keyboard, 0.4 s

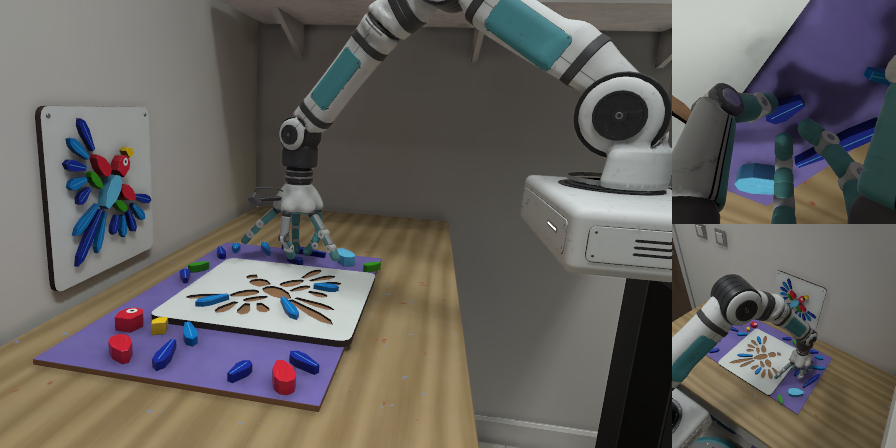R -71 311 1061, 0 100 0, 45 0 89, 28, tips 0 -22 147, 112 -36 130, 13 17 146, -13 18 147, -112 -36 130. Base. Camera 350, 1 23 97, 100 -5 0

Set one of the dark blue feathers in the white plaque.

> f10 x1
